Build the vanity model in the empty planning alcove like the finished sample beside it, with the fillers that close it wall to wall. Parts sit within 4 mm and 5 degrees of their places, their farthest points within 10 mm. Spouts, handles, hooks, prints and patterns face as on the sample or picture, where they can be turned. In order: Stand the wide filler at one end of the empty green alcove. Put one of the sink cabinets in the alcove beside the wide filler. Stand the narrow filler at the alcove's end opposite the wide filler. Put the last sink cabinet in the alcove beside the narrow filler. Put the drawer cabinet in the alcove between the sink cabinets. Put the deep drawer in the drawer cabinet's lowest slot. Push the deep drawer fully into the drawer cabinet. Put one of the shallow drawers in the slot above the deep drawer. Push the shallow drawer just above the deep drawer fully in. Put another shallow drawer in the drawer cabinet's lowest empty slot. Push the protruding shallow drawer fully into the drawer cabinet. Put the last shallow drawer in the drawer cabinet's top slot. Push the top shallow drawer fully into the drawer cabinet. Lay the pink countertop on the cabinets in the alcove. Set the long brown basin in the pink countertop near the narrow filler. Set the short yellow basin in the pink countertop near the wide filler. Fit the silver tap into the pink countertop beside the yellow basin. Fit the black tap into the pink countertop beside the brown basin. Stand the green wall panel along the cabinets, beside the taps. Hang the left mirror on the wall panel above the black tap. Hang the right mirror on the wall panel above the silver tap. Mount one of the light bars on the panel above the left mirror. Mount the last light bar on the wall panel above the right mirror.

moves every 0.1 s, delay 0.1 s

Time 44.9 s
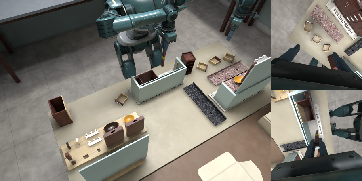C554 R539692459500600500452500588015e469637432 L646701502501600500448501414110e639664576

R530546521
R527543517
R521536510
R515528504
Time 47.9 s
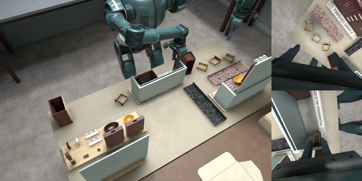C554 R560726469502600497452504587028e496651434 L646701502501600500448501414110e639664576

R500495499
R499485500
R493480497500505500500
R482482492500514500500e480486496
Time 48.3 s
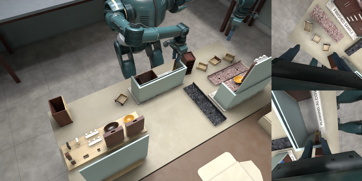C554 R560721468502600497452504588028e496649434 L646701502501600500448501414110e639664576

R469489485500524500504e468485493
R457496479501533500500
R450499477501538500500
R448500476500540500500
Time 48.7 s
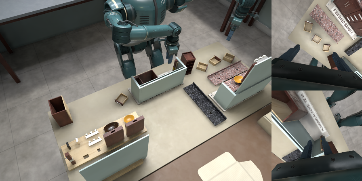C554 R545718461501600497491503600032e482644431 L646701502501600500448501414110e639664576

R448500475500540501500
R449501475501540501500
R449501476501540500500e441501507
R448500476500540500500
